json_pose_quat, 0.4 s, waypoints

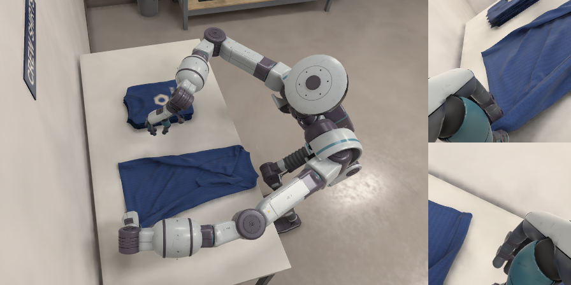R 775 -225 138, -1 0 -100, 96 -26 -1, 25, tips 21 35 153, 30 81 155, 6 81 155. L 973 212 60, 0 -1 -100, -8 100 -1, 0, tips 23 -51 151, 29 -71 154, 6 -71 153. Base. Camera 885 800 1509, -21 -53 -82, -96 29 6
{"right": {"position": [0.775, -0.225, 0.138], "rotation": [0.000, -0.795, -0.607, 0.004], "gripper": 0.025, "thumb": [0.021, 0.035, 0.153], "index": [0.030, 0.081, 0.155], "middle": [0.006, 0.081, 0.155]}, "left": {"position": [0.973, 0.212, 0.060], "rotation": [0.002, -0.039, 0.999, -0.005], "gripper": 0.000, "thumb": [0.023, -0.051, 0.151], "index": [0.029, -0.071, 0.154], "middle": [0.006, -0.071, 0.153]}, "base": [0.000, 0.000, 0.000]}

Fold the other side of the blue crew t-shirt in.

{"right": {"position": [0.775, -0.226, 0.137], "index": [0.030, 0.080, 0.155]}, "left": {"position": [0.975, 0.194, 0.078], "thumb": [0.024, -0.064, 0.146], "index": [0.029, -0.060, 0.150], "middle": [0.007, -0.066, 0.151]}}
